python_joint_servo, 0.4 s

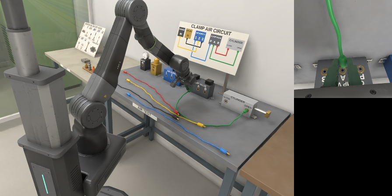R joints 27 38 87 2 20 -3, 582 -341 66, 52 -25 -82, 44 90 1, 15. Torso joints 400. Base. Camera -554 -466 603, 83 28 -48, 34 -94 4
arm.servo_j([0.479, 0.667, 1.515, 0.042, 0.349, -0.052])
arm.gripper.move(0.015)
torso.move(0.400)
base.move(0.000, 0.000, 0.000)

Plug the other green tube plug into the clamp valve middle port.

arm.servo_j([0.478, 0.715, 1.486, -0.009, 0.329, 0.008])
arm.gripper.move(0.000)
